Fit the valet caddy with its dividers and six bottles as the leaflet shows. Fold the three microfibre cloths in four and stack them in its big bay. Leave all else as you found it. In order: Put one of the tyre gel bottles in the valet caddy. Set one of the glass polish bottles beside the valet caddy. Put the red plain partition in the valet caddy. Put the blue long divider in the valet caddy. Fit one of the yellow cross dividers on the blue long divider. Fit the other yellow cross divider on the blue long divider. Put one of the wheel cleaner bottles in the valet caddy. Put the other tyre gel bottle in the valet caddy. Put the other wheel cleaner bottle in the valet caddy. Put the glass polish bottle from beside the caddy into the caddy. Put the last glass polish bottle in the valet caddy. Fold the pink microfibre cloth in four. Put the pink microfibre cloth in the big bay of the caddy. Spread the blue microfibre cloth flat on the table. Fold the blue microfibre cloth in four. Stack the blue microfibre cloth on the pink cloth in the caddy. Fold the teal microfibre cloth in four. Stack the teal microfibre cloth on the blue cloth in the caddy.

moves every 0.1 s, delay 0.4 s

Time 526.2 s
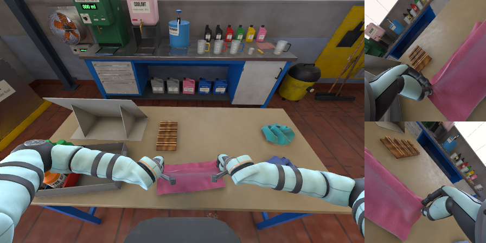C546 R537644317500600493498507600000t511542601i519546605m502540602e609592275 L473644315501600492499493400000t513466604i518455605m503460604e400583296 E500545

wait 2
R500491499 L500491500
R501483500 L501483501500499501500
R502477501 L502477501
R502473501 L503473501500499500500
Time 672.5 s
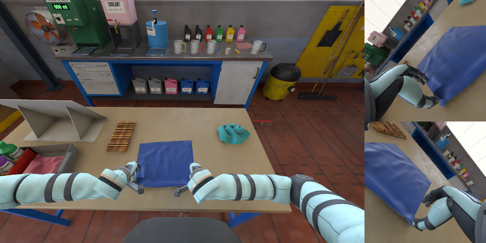C546 R508647311501600500498500600041t513512605i518566606m503566605e583607283 L448647312500600499503499400039t513486605i518435605m503433605e378584273 E500545

R500505508i500493500m500495500 L500502511500499500500t500496500i500505500m500505500
R500507506501499501500t500504500i500494500m500495500 L500504510500499500500t500496500i500505500m500505500
R500508504t500504500m500495500 L500507507500498500500t500495500i500505500m500505500
R500509503500500500500t500505500m500496500 L500509505t500495500m500505500
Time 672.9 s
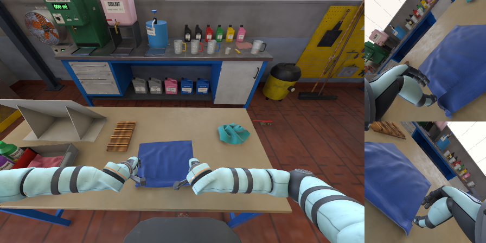C546 R507648316501600500497500600029t513518605i518559606m504559605e583605286 L447648317500600500506500400029t513482605i518441605m503439605e379583275 E500545

R500510501 L500510503t500495500m500504500
R500510500t500508498i500494498m500497499 L500511501t500492498i500506498m500503499
R500510500t499502500i500499500m500499500 L500511500501499500500t500498500i500501500m500501500
R501510500 L501511500i500499500
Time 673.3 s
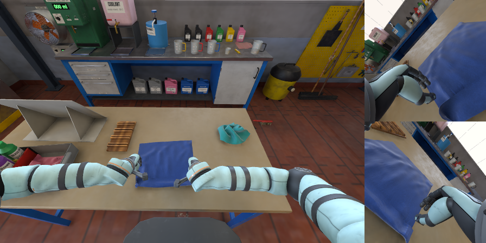C546 R507652319500600500497500600017t513524605i518552606m504553605e582604287 L447651322500600499508499400017t513476605i518447605m503446605e381584277 E500545

R501508499e499499502 L501510500
R500507499t500499500m500501500 L500509499
R500506499 L500506499
R500503499 L501504499
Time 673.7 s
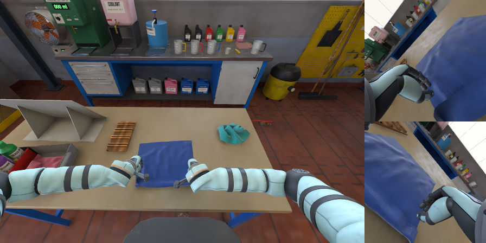C546 R507657319500600500497500600010t513528604i518550605m504551605e582605286 L447656323500600500509500400010t513471604i518450605m503448605e382587277 E500545

R501501499
L500499499
hold
hold
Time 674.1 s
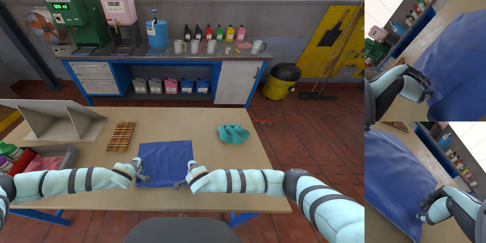C546 R507660319500600500497500600012t513527604i518551606m504552605e581605286 L447660323500600500509500400012t513473605i518448605m503448605e383589276 E500545

hold
R500499499 L501499499
R500500499
hold
L500499499
R501500499 L500500499
Rt500497500i500504499m500502500 Lt500503500i500497500m500498500
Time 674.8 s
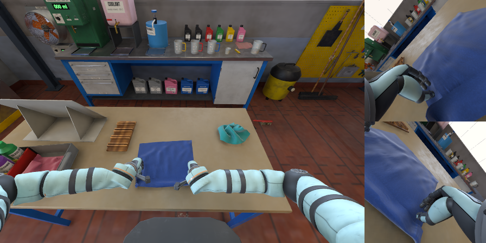C546 R507661319500600500497500600012t513527604i518551606m504552605e581605286 L447661323500600500509500400012t513473605i518448605m503448605e383590276 E500545

R501500498m500503500 L501500498
R501500497i500505500 L501500497m500498500
R501499496t500494500i500506500m500506500 L501499496t500506500i500496500m500495500
Rt500493500i500504500m500506500 L501499496i500498500
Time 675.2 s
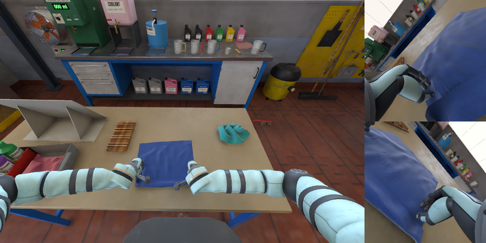C546 R507661319500600500497500600013t513527604i518551605m504552605e581605286 L447661323500600500509500400013t513473605i518448605m503448605e383590276 E500545

R500500497t500490500i500506500m500509500 L501500497t500510500i500495500m500491500
R500500496i500503501 L500500497t500507500i500498500m500494500
R500500496t501490501i500506501m500509501 L500500496t500512500i500493500m500490500
R501501496t501491501i500505501m500507501 L501500496t500510500
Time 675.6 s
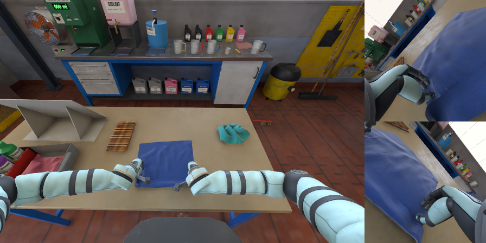C546 R507661319500600500497500600021t513523604i518557605m504556605e581605286 L447661322500600500509500400019t513476604i518444605m503445605e383590275 E500545

R501501496t501490500i500509500m500509500 L501499497t500514500i500489501m500490501
R500501497m500507500 L500500497
R500501497t500490499i501510499m500509499 L500500497t500510500i500489500m500490500
R501500497i501510500m500507500 Lt500502500i499490499
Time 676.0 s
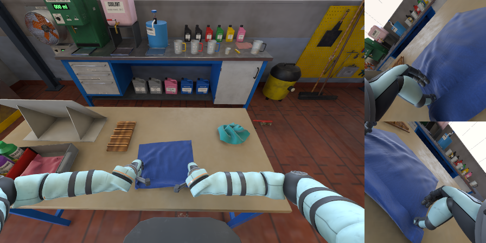C546 R507661318500600500497500600036t513515604i517561605m504564605e581606286 L447661321500600500509500400031t513482604i518441605m503437604e383590275 E500545

R501500497t500491499i501512499m500508500 L501500498t500502501i499489499m500491500
R500500498t499492499i500511499m500507500 L501499497t500501501i500490499m500492500
R500500497t499498500i500509499m500506500 L500499497t500503500i500497500m501492500
R501500496t499500501i500504500m500508500 L500500497t500505500i501501501m501493500
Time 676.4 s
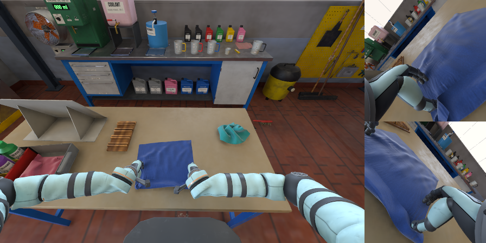C546 R507661317500600500497500600052t513506604i518569605m504572604e581606285 L447661320500600500509500400053t513495604i518430605m503428605e383591275 E500545

R501500496i500498501 L501500496t500507500i500502501m500494500
R500500497t500499501i500498501m500506501 L501500496t501509500i500500501m500495500
R500500497t500496501i500500501m499506501 L501500496t501511499i500497500m500494500
R501501496t501495500 L500499496t501511499i500496500m500494500
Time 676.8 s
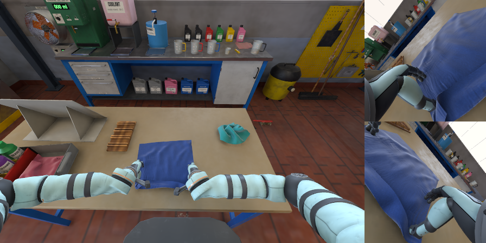C546 R507661315500600500497500600069t512500604i518582604m504580604e582607284 L447661319500600500509500400062t512495605i517421605m504419605e383591274 E500545

R501501496t501492499i500503500m500506500 L500499497t501512498i500494500m500494500
R501501496t501489498i500504500m500507500 L501500497t500510497i500494499m499494499
R501501496t501486497i500505500m500508499 L501500497t500505498i500495499m499495499
R501501496i500503500 L501499497t500501500i500495499m499495500
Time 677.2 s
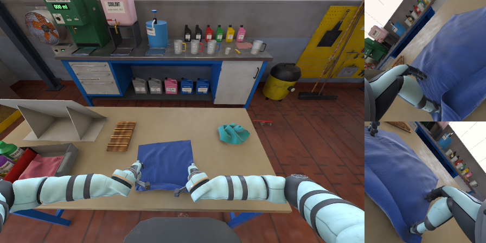C546 R507661314500600500497500600070t512501605i518581605m503584605e582607284 L448661318500600500509500400071t513502605i518421606m504415605e383591273 E500545

R500500497t501489495i500504499m500508499 L501499497i500494498m500496500
R500500497t500498499 L501499497t500498501i500497499m500501501
Rt499502501i499502499m500503500 Li500499500m500504501
Rt499504502m500500501 L500499498i501500500m501505501
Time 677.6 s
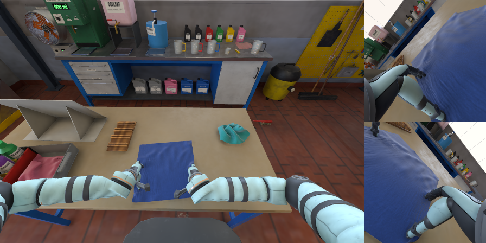C546 R507661313500600500497500600081t513491604i518586605m503590605e582608283 L448662317500600500509500400081t513512602i518413605m503408604e382592273 E500545

Rm500498501 L500500499i500501500m501505501
Rm500497501 Lm500505501
Ri500503499m500496500 L501500499m500505501
Rm500495501
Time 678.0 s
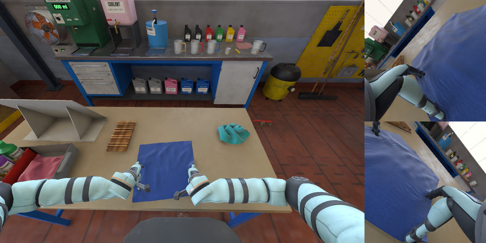C546 R507662312500600500497500600081t513487602i518589604m503596604e582608282 L448662316500600500509500400081t513511603i518410604m503407605e382592272 E500545

Rm500494501 L501500499499500500500m500505501
Ri500501500m500494501
Ri500499500
Rm501494501 L500500498
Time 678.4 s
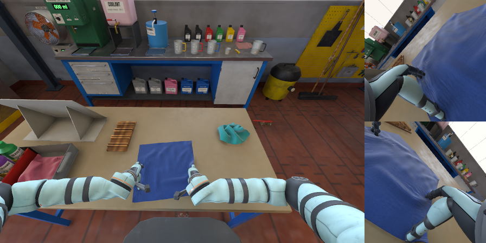C546 R507662312500600500497500600081t513489603i517588604m503594604e582608282 L448662316500600501509501400081t513511603i518411604m503409605e382592272 E500545

hold
hold
Rm500496501 Lm501504501
Rt500501500i500499500m500495501 Lt500499500m501505501
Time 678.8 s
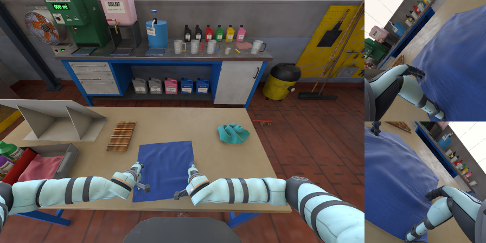C546 R507661312500600501497499600081t513489603i517589604m503591605e582608282 L448661316500600500509500400081t513510603i518411604m503410605e382592272 E500545

R500499499 L500499499
R501497499t500503501i500498501m500492501 L500498499t499497501i500502501m500507502
R501494500t500501501i500500501m500495501 L500496500t499500500i500501500m500504501
R500491501t500503501i500499501m500496500 L501494500t500498501i500502501m499505501
R500489501t500501501i500498501m500502500 L501492500t500501500m499499500
R500488501i500499500m500501499 L500491500t500498501m500498499
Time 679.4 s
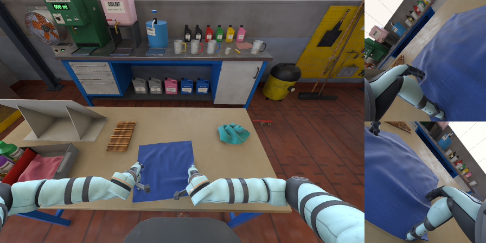C546 R507661312500600500497500600081t513490603i517588604m504587605e582608282 L448661316500600500509500400081t513509603i518411604m504413605e382592272 E500545

R501489503500499500500t500501500i500499500 L500491500t500499500m500497499
R501490505t500507502i500496501m500496500 L501491500t500499500
R501491506t500504500i501500500m500498500 L501492501t500497501i500502501m500500499
R501492507t500503500i501500499m500498500 L500492502t500486503i500509502m500504500
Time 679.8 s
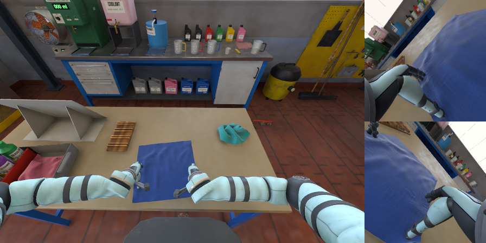C546 R507658313500600500497500600080t513493604i517587605m504583606e582608282 L448659316500600500509500400081t513509604i518413605m503416606e382591272 E500545

R500493508500499501500t500502499i500501499m500498500e501492508 L499492502t500496500i500504500
R500495509t500502500i500501499m500497500 L500492502i500501499m500503500
R501495510500499500500t500504500i500497498m500496500 L500493503t500502498i500496498m500504500
R501495509t500509501i500502500 L500493504t500499499i500496498
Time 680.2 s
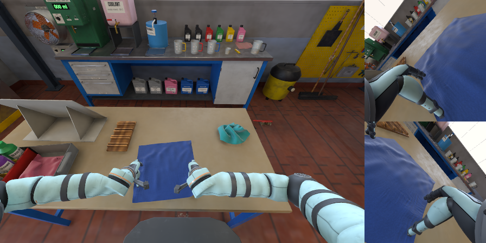C546 R507653316500600500496500600071t513498605i518581607m504581605e583606284 L447655317500600500509500400075t513504605i518417606m504415605e381589273 E500545

R500495509500499500500t500519500i500494501m500494500 L500493504499499500500t500496500i500502498m500505500
R500495509t500503500i500503499m500496500 L500494504t500493501i500497499m500502500
R501495509500499500500t500500499i500496498m500495500 L500494505t500482500i500505500m500506499
R501495509t500497499m500496500 L499494505t500496500i500496499m500505500
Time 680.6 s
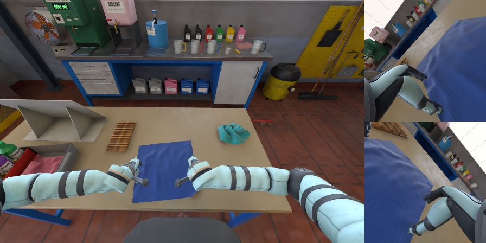C546 R507652320500600499494501600064t513502605i517578607m504578605e583603287 L447653318500600500509500400068t513501604i517421607m504420605e380588274 E500545

R500495509500499500500t500501500m500495500 L499494504t500499499i500503499m500505500
R500495509t500503500i500495499 L500494504t500501500i500506499m500505501
R501495508501499500500t500505500i500498500 L500494505t500497500i500508499m500505500
R501495507t500516498i500491500m500495499 L500495504t500499500i500504500m500502500
